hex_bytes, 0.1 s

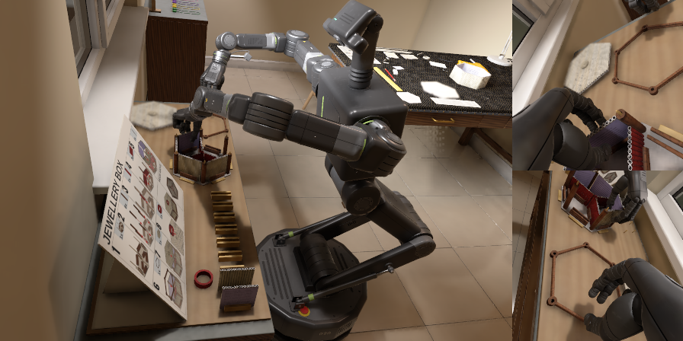R -67 691 1329, 0 100 0, -35 0 -94, 21, tips 15 29 124, 24 65 125, 6 65 125, -10 41 66, -21 39 60. L -127 699 1057, -5 100 1, 62 4 -78, 22, tips 15 -28 124, 24 -65 125, 6 -66 126, -10 -41 64, -21 -39 58. Base. Camera 775, 9 61 79, 99 -14 0

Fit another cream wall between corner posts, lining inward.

800800800800800800C788008008008008008008008008008008008008008008007FA7FA774800800800CF280082380D80D7F580D8007EA80D800800800800800800800800800
